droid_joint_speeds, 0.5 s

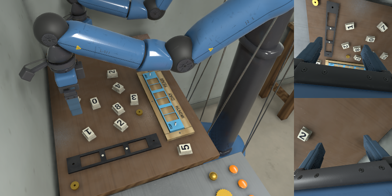R joints 20 21 87 0 -107 123, 535 -385 126, 2 0 -100, 60 -80 1, 94. L joints -15 45 70 0 -115 -170, 649 65 261, 0 0 -100, -8 -100 0, 94. Torso joints 827. Base. Camera 640 577 782, -26 -61 -75, -92 40 0

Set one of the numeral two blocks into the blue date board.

[0.00, 0.00, 0.00, 0.00, 0.00, 0.00, 0.00, -0.01, -0.24, 0.28, 0.06, 0.08, 0.67, 0.43, 0.000, 0.000, 0.000, 0.000]
